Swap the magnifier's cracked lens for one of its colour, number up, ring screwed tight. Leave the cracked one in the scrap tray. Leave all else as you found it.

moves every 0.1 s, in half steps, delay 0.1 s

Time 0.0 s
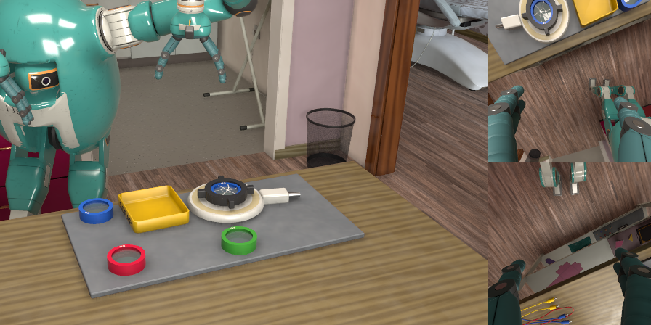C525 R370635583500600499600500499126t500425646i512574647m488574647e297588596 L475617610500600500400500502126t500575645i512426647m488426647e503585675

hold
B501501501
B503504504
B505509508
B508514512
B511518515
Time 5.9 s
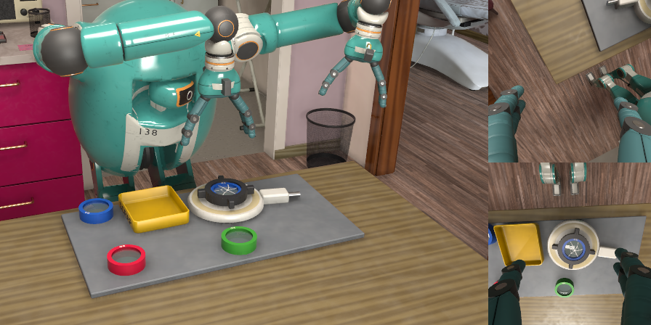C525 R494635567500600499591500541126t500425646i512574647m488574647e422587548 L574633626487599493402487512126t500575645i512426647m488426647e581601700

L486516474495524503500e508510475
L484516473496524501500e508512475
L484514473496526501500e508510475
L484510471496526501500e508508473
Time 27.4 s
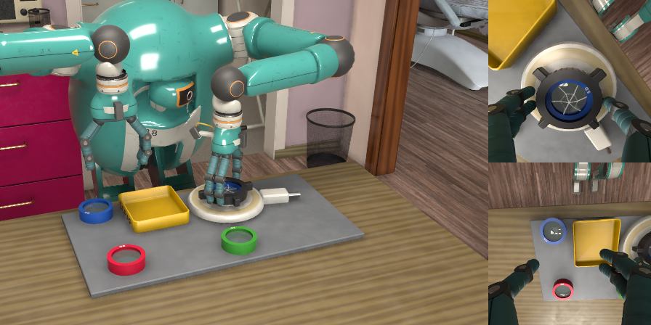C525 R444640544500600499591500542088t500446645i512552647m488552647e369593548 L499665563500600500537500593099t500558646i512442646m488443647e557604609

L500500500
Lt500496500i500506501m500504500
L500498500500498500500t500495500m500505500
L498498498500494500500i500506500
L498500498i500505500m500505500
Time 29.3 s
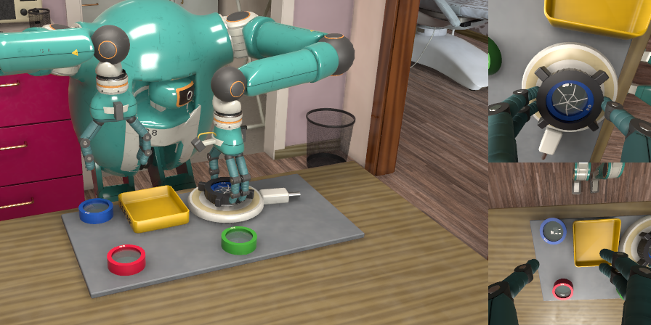C525 R444641544500600499591500542088t500446645i512552647m488552647e369592548 L499665562500600500432500574084t500552645i512452647m488451646e557602609

L504502503500394500500
L502502502500394498500
L502500502500394500500
L502500502500394500500
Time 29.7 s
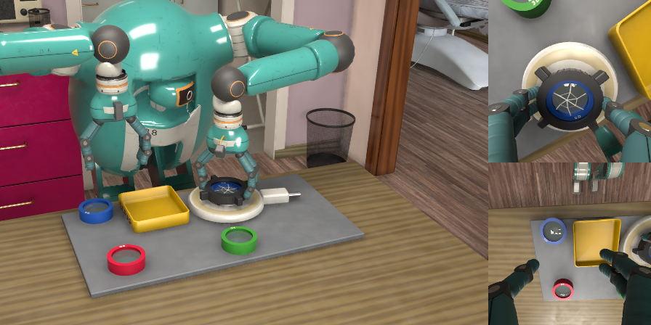C525 R444641544501600499591500542088t500446645i512552647m488552647e369592548 L499665563500600500400500504084t500552645i512452647m488451646e557601609

L501500504500394500500e498490500
L499500504500392500500
L500500502500394500500
L498500502502394500500
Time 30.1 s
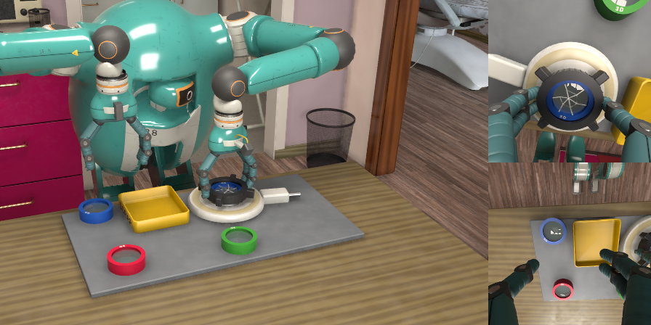C525 R444641544500600500591500542088t500446645i512552647m488552647e369592548 L499665563500600499421500439084t500552645i512452647m488451646e557599609

L498500502500394500500
L498500502500394500500
L498500502500394500500e498490500
L498500502500392500500
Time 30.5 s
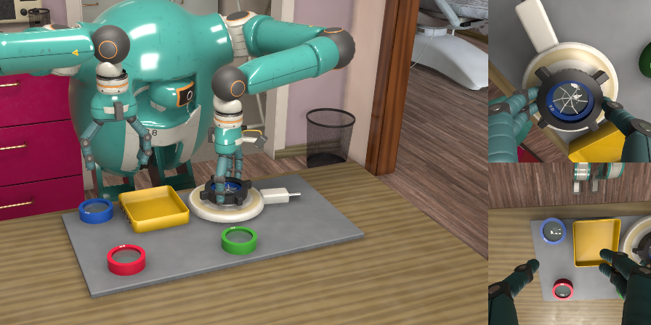C525 R444640544500600499591500542088t500446645i512552647m488552647e369592548 L499665563500600500497500400084t500552645i512452647m488451646e557598609

L498500502500394500500
L498500500500396500500
L496500499500394500500e494490497
L496500499500392500500
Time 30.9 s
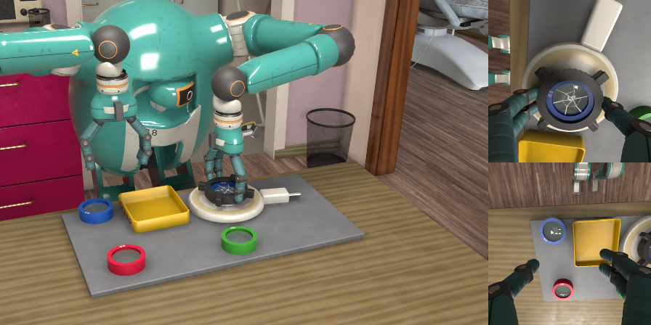C525 R444641544500600499591500542088t500446645i512552647m488552647e369592548 L499665563500600500568500427084t500552645i512452647m488451646e556597609

L498500500500392500500
L498502498500394500500
L498502498500396500500e496488499
L498500498500414500500
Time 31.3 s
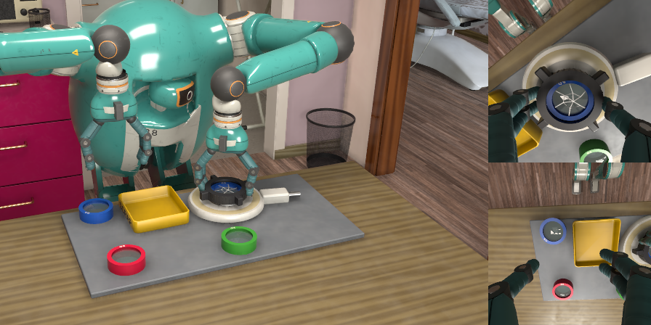C525 R444640544500600499591500542088t500446645i512552647m488552647e369592548 L499665563500600500600500497084t500552645i512452647m488451646e556595609

L498500498500436500500
L500496500500466500500
L500492500
hold
